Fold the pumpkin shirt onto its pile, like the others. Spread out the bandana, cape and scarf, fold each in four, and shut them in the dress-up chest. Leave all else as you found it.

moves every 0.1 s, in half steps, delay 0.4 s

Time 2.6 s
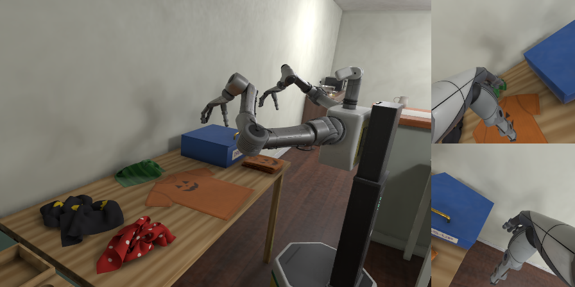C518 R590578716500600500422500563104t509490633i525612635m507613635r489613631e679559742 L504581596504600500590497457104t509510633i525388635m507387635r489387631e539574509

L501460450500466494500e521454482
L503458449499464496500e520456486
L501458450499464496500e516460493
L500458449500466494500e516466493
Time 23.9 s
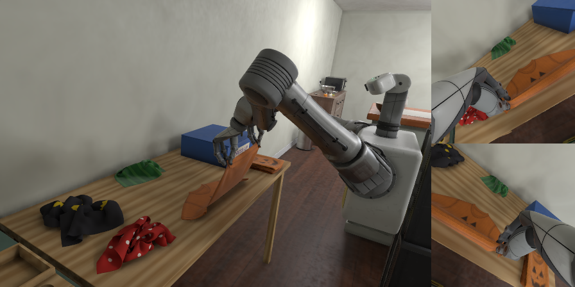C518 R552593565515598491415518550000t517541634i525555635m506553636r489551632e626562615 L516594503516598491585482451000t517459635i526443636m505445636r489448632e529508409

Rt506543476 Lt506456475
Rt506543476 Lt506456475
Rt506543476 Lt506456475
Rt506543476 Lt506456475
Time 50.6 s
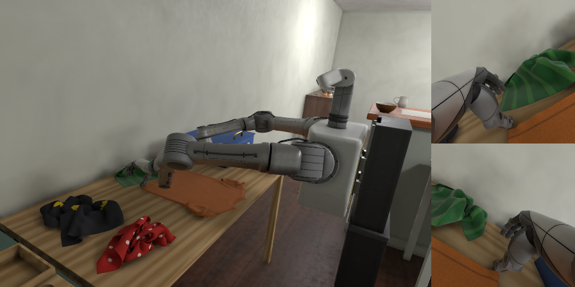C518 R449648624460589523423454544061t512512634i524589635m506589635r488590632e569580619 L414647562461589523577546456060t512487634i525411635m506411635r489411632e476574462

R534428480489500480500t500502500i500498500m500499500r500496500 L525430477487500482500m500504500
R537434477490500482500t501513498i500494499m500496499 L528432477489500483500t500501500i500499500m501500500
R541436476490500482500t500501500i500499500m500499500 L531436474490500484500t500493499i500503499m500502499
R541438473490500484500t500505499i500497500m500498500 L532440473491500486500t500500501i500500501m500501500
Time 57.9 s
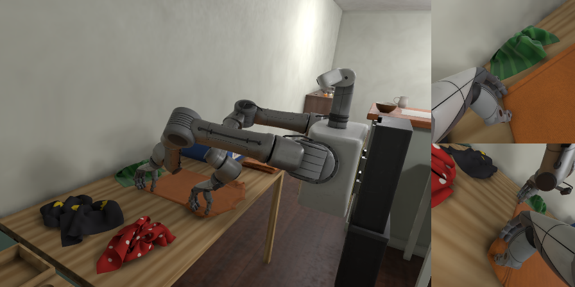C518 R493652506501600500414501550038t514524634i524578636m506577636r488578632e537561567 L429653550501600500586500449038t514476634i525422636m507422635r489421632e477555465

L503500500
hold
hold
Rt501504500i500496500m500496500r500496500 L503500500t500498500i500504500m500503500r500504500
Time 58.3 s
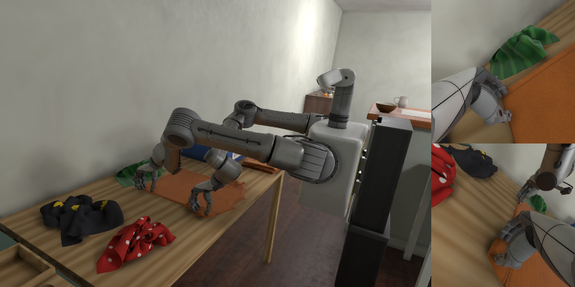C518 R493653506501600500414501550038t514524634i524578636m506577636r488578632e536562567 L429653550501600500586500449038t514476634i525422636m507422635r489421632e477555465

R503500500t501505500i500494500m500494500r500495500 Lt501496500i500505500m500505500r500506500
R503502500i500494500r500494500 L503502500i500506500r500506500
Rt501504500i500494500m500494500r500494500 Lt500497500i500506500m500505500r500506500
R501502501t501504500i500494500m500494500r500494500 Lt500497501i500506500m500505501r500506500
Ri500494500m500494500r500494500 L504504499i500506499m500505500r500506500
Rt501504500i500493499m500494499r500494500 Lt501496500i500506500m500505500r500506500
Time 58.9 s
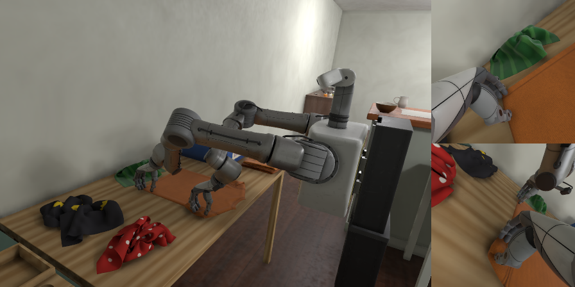C518 R493653506501600500414501550032t515527634i525575636m506574636r488575632e536562567 L429653550500600500586500449033t514475634i525425636m507425635r489424632e477556465

Rt501504500i500493499m500494499r500494500 L503502500t501494500i500505500m500506500r500506499
R503502500t501504500i499494500m500494500r500494500 L503502500t501494500i500505500m500505500r500506499
Rt501504500i499495500m500495500r500494500 Lt501494500i500506500m500506500r500506500
Rt501504500i500495500m500495500r500494500 Lt501493500i500505500m500506500
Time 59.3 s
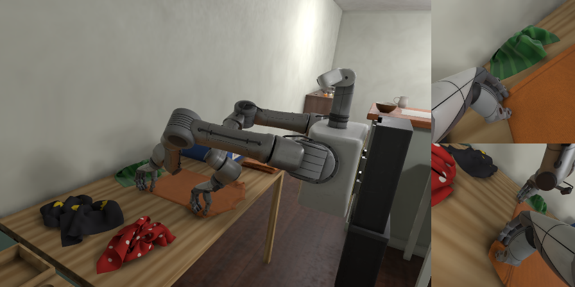C518 R493653506501600500414501550020t515531634i525567636m506568636r489568632e536562567 L429654550500600500586500449024t515471635i525432635m506431636r489432632e477556465

R503502500t501505500i500494500m500494500r500494500 Lt501492499i500505500m500506500r500505500
Rt501505500i500494500r500494499 Lt502491499i500506500m500506500r500506500
Rt501506500i499493499r500495499 Lt501496499i500506500m500506500r500506500
Rt501507500i499494498m500500499 Li500506498m500506499
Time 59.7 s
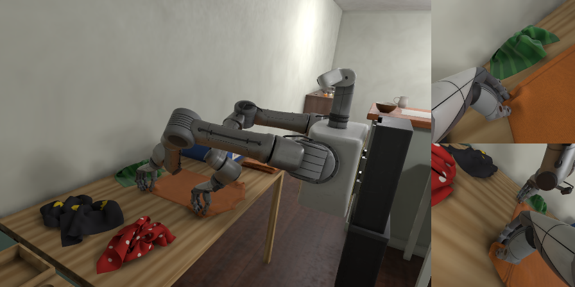C518 R493653506501600500414501550010t516535634i525561636m506562636r489560632e536562567 L429653550500600500586500449014t515468635i525438636m507438636r489440631e477556465

Rt501508499m500500499 Lt502481494i498509496m500505497
Rt501512496i498493497m500495498 Lt504465486i495516493m499508495
Rt503528488i496483493m499489496 Lt507454476i494521489m499512493
Rt506541478i493475488m499485493 L501504501t506455476
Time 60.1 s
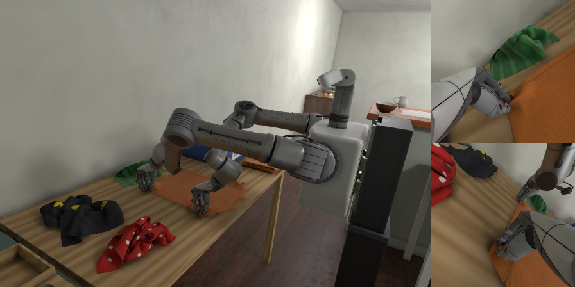C518 R493653506501600500414500550003t516538635i525556636m507558636r488553631e536562567 L429653550501600500586500449002t516463635i525444636m507445636r489446632e477556465

Rt506544475i491475487m499485492 Lt506456476m500512493
Rt506543476 Lt506459477i493524487m501505497
Rt506543476i491476487m498486493 L501502499t505462478
Rt506543476 Lt505462477i492527486m500505497
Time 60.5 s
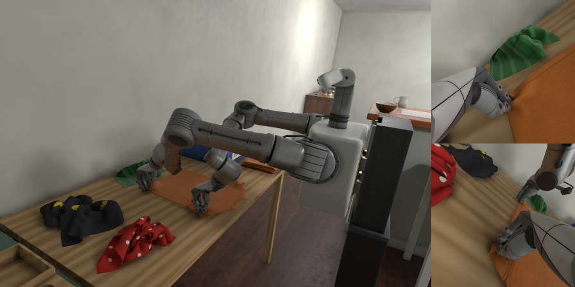C518 R493653506501600500414501550000t517540635i527554636m507558636r488552631e536562567 L430654550501600500586499449000t517460635i526449635m505448635r489448632e477556465

Rt506543476 Lt505462478
Rt506543476m498485493 Lt505463478
Rt506542476 Lt504466479
Rt506543476 Lt504470481m500502499
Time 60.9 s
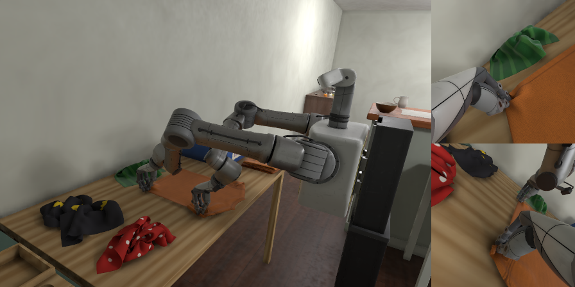C518 R493653506501600500414501550000t517542634i526554636m508557635r489551631e536562567 L430654550501600500586500449000t518453633i526444636m505455631r489448631e477556465

Rt506543476 Lt504470482
Rt506543476 L501504499t504470482
Rt506543476 L501506499t504470481
Rt506543475i491474486 Lt504470481
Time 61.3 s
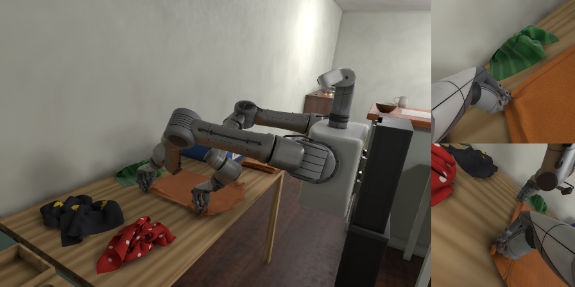C518 R493653506501600500414501550000t517543634i526554636m508556636r489551631e536562567 L430654551500600500586500449000t519446631i527443636m505459629r489448631e477556465

Rt506543476 Lt504470481
Rt506543476 Lt504470481
Rt506543476 Lt504470481
Rt506543475 Lt504470481
Rt506543475 Lt504470481
Rt506543476 Lt504470481
Rt506543476 Lt504470481
Rt506543476 Lt504470481
Rt506543475 Lt504470481
Rt506543475 Lt504470481
Rt506543475 Lt504470481
Rt506543476 Lt504470481
R503498503499500501500t506543476 L501502499497498500500t504470481
R504492504497500503500t506543476 L503498500496498501500t504470481
R504482507496500504500t506543476 L506490503493500504500t504470481
R504472510494500506500t506543476 L507480504492500506500t504470481
R507466513493500504500t506543476 L510474507492500506500t504470481
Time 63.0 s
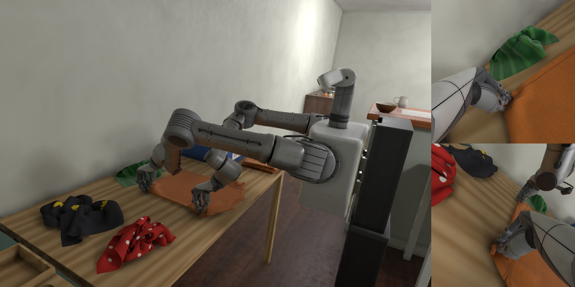C518 R493653506501600500414501550000t517543634i526554636m508556636r489551631e536562567 L429654551500600501586500449000t519446631i527443637m505459629r489448631e477556465

R511466517492500506500t506543476 L511472508492498506500t504470481
R516468521492500506500t506543476 L511474514492500506500t503470481
R516470524493500504500t506543476 L511478517490500504500t503470481
R516474527494500503500t506543476 L513480518490500504500t503470481
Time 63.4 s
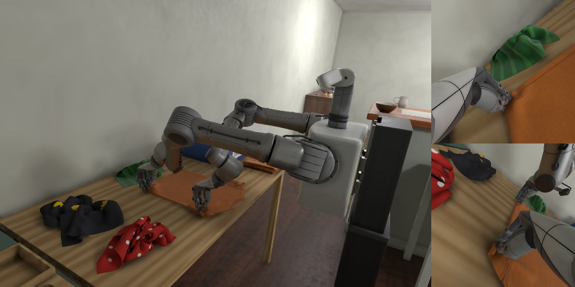C518 R493650507498600497414500550000t517543634i526554636m508556636r489551631e537560570 L430652551498600497586500450000t519446631i528443637m505459629r489448631e478554467

R517478528494500503500t506543476 L513482518493500504500t499503501i496506497m501488505r500496500
R517484525494500503500t506543476 L513488518496500504500t499504501e511494531
R516488521494500503500t506543476 L511490514496500504500t501495497i496512496m501493503
R511492514t506543476 L510494510t503487492i496516493m500499500
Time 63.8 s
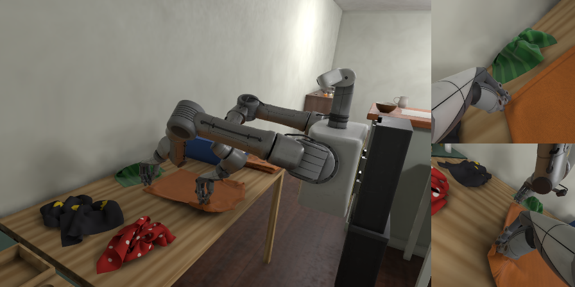C518 R495643511494599491414500550000t517543634i526554636m508556636r489551631e540555578 L431647553495599491587500450000t519446631i528443637m505459629r489448631e480550472

R507496507t506543476 Lt501495497i498511496m500498501
Rt506543476 Lt499504501i498505499m500495503
Rt506543476m498485492 Lt499507502i499503500m500494504
Rt506543476 Lt499507501
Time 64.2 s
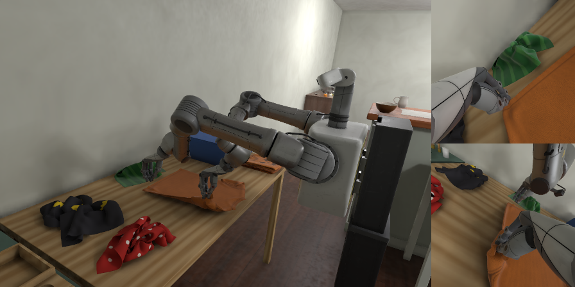C518 R498640516492599487414500550000t517543634i526554636m508556636r489551631e544553585 L433645557492599487587500450000t519448631i526441637m506452632r489445631e482547477

Rt506543475 Li499503499
Rt506542476
Rt506542476
Rt506542476
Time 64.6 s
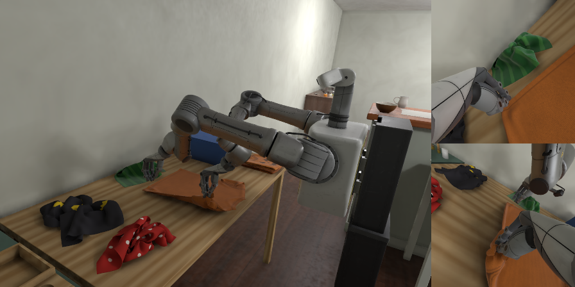C518 R499640517492599487414500550000t517543634i526554636m506555636r489551631e544552586 L434645557492599486587500450000t519449631i527442637m506451632r489444631e482547477

Rt506542476 Lt500501500
Rt506542476 Lm501500500
Rt506542476 Lt500501500
Rt506542476 Li501498501
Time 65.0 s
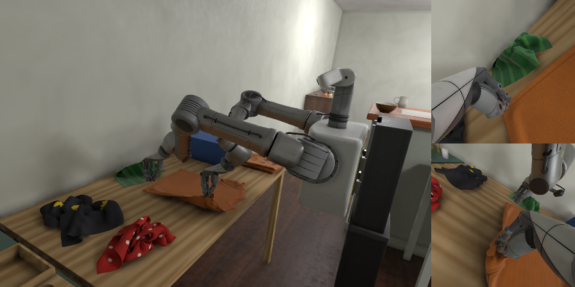C518 R499640517492599487414500550000t517543634i526554636m502552635r488550630e544552586 L434645557492599486587500450000t518455631i526446636m506447635r489444631e482547477

Rt506542476 Li501496501
Rt506542476 L503496497t499506501i502494502m500494501r500495501
Rt506542476 L503496494501500499500t497518502i502480503m500487501r500483501
Rt506542476 L504498490504500499500t495527501i500477500m500477500r500473501
Rt506542476 L506498489506500497500t496523501i498477499m500475500r500479499
Rt506542476 L506500486507500496500t498513500i498489497r500487499
Rt506542476 L504500484508500497500t499504500i499493498
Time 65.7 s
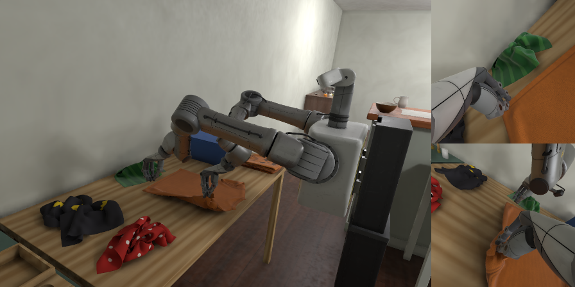C518 R499640517492599487414500550000t517543634i526554636m502552635r488550630e544552586 L434644557492599486587500450000t518457631i527442637m507446635r489443632e482547477

Rt506542476 L506500483508500497500i499498499
Rt506542476 L506498486508500497500
Rt506542476 L506498489508500497500t500499501
Rt506542476 L504500487508500497500
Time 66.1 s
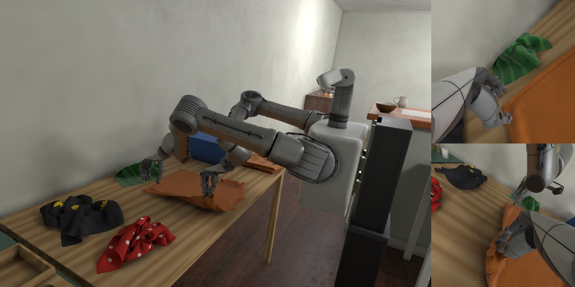C518 R499640517492599487414500550000t517543634i526554636m502552635r488550630e544552586 L434644555494599490587500450049t513483633i526417637m507418636r489417632e481547473

Rt506542476 L506502489507502496500i500501500
Rt506542476 L504500490506500497500t500499500i500501499
Rt506542476 L506500491504500499500
Rt506542476 L506502491
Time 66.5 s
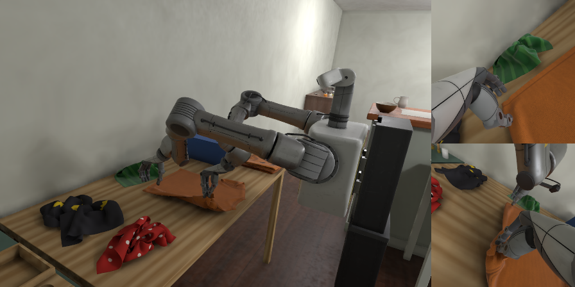C518 R499640517492599487414500550000t517543634i526554636m502552635r488550630e544552586 L435645552496600496587502450052t513484633i525415636m507416636r489415632e479548467

Rt506542476 L504506493
Rt506542476 L504510496
Rt506542476 L504512496
Rt506542476 L504510496
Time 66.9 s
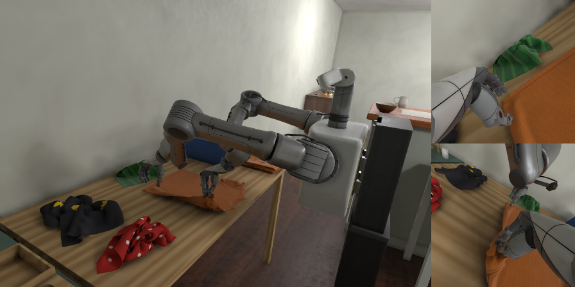C518 R499640517492599487414500550000t517543634i526554636m502552635r488550630e544552586 L435645550498600500587502450050t513483634i525416635m507416636r489415632e478549462

Rt506542476 L504506499
Rt506542476 L504504499
Rt506542476 L503502500
Rt506542476
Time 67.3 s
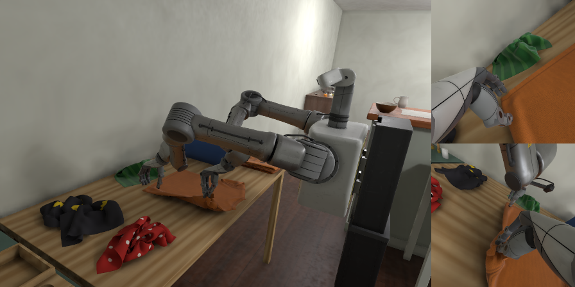C518 R499640517492599487414500550000t517543634i526554636m502552635r488550630e544552586 L436647549498600501586502450050t513483634i525416635m507416636r489415632e477551461

Rt506542476 L503500500
Rt506542476
Rt506542476 L503498500
Rt506542476
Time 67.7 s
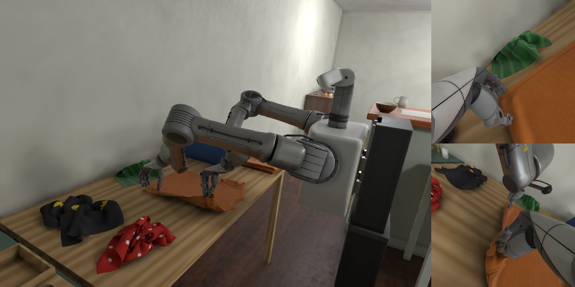C518 R499640517492599487414500550000t517543634i526554636m502552635r488550630e544552586 L436649548498600501586502450050t513483634i525416635m507416636r489415632e477552460

Rt506542476 L503498500
Rt506542476 L503504500
Rt506542476 L503508500
Rt506542476 L504508501503500500500
Rt506542476 L504508501e500508506
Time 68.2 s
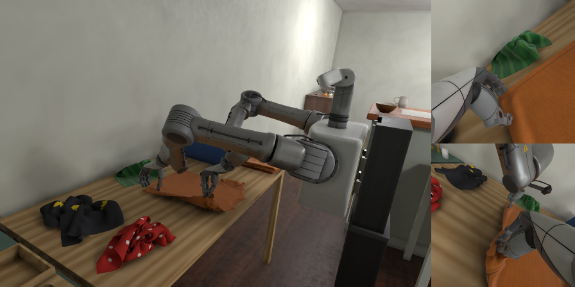C518 R499640517492599487414500550000t517543634i526554636m502552635r488550630e544552586 L436649548498600501586502450050t513483634i525416635m507416636r489415632e477552460

Rt506542476 L503508500e500508508
Rt506542476 L503506500
Rt506542476
Rt506542476 L503500500
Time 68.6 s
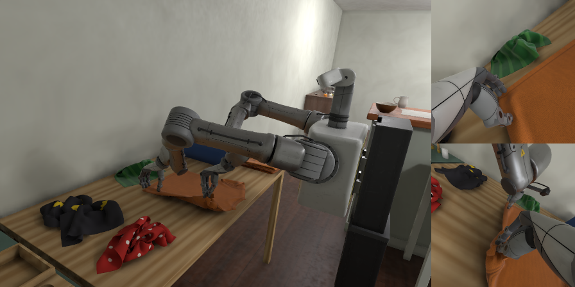C518 R499640517492599487414500550000t517543634i526554636m502552635r488550630e544552586 L436651549498600502586503450050t513483634i525416635m507416636r489415632e477554460

Rt506542476
Rt506542476
Rt506542476
Rt506542476 L503502500
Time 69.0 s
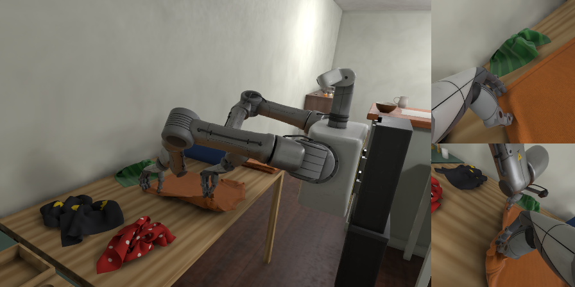C518 R499640517492599487414500550000t517543634i526554636m502552635r488550630e544552586 L436653549498600502586503450050t513483634i525416635m507416636r489415632e477554460

Rt506542476 L503504500
Rt506542476 L503506500
Rt506542476 L503506500
Rt506542476 L503508500
Rt506542476
Rt506542476
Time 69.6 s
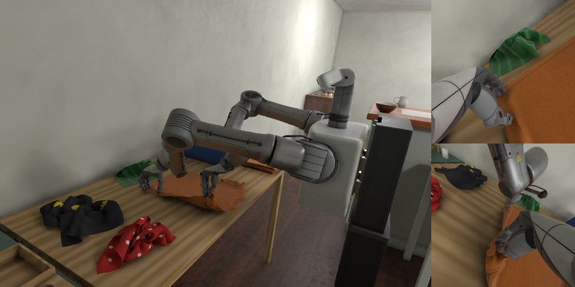C518 R499640517492599487414500550000t517543634i526554636m502552635r488550630e544552586 L436653549498600502586503450050t513483634i525416635m507416636r489415632e476555461

Rt506542476 Lm499500499
Rt506542476
Rt506542476 L501506499
Rt506542476
Rt506542476 Lt500499501
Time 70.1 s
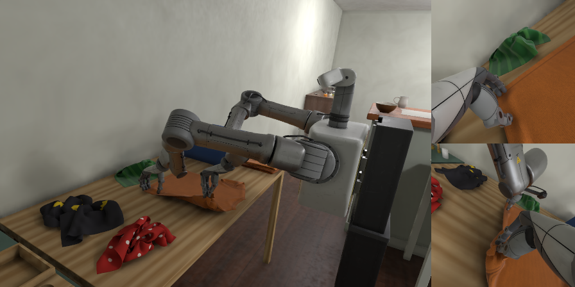C518 R499640517492599487414500550000t517543634i526554636m502552635r488550630e544552586 L436654549498600502586503450050t513483634i525416635m506416635r489415632e476556461

Rt506542476 Lm500500501
Rt506542476 Li499500501
Rt506542476 Lt500497500i500502500m501502500r500503500
Rt506542476 Lt501495500i500505500m501505500r500506500
Rt506542476 Li500505500
Rt506542476 L503506500t501495500i500505500m500505500r500506500
Rt506542476 Lt501494500i500505500m500505500r500506500
Rt506542476 Li500505500m500505500r500506500
Rt506542476 L500504500t501494500i500505500m500505500r500506500
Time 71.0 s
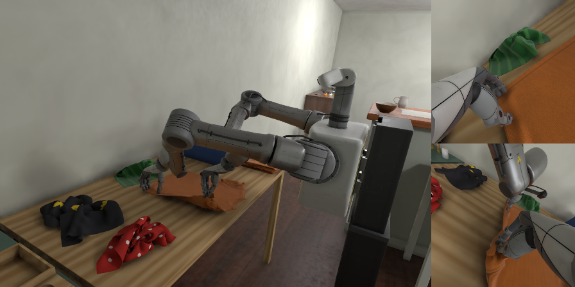C518 R499640517492599487414500550000t517543634i526554636m502552635r488550630e544552586 L436654549498600502586502450048t513482634i525418635m507418635r489418632e476555461

Rt506542476 Lt501493500i500505500m500505500r500506500
Rt506542476 L500506500t501493500i500505500m500505500r500506500
Rt506542476 Lt501492499i500505500m500505500r500506500
Rt506542476 Lt501492499i500506500m500505500r500506499
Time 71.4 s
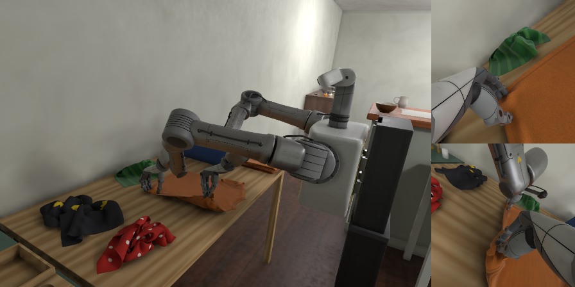C518 R499640517492599487414500550000t517543634i526554636m502552635r488550630e544552586 L436654549498600502586502450040t513480635i525424635m507424635r489426632e476555461

Rt506542476 Lt501492499i500506500m500505500r500506499
Rt506542476 Li500506500m500505500r500506500
Rt506542476 Lt501494500i500506500m500505500
Rt506542476 Lt501494500i500506500m500505500r500505500
